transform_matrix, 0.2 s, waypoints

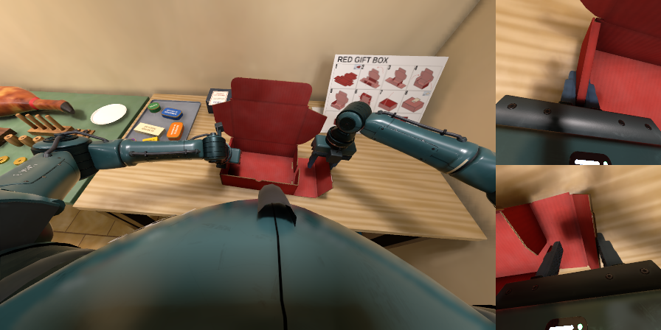R 461 -199 64, 1 3 -100, -4 -100 -3, 56. L 483 128 25, 52 -2 -85, -4 -100 0, 9. Base. Head 7 55. Camera 101 9 533, 58 7 -81, 12 -99 0
right matrix: 0.999 -0.041 0.010 0.461 -0.042 -0.999 0.034 -0.199 0.009 -0.034 -0.999 0.064; gripper: 0.056
left matrix: 0.854 -0.037 0.520 0.483 -0.033 -0.999 -0.017 0.128 0.520 -0.003 -0.854 0.025; gripper: 0.009
base: 0.000 0.000 0.000
head: 0.122 0.952

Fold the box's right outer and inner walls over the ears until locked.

right matrix: 0.999 -0.042 0.009 0.461 -0.042 -0.999 0.007 -0.207 0.009 -0.008 -1.000 0.055
left matrix: 0.846 -0.035 0.533 0.483 -0.029 -0.999 -0.021 0.125 0.533 0.002 -0.846 0.023; gripper: 0.008
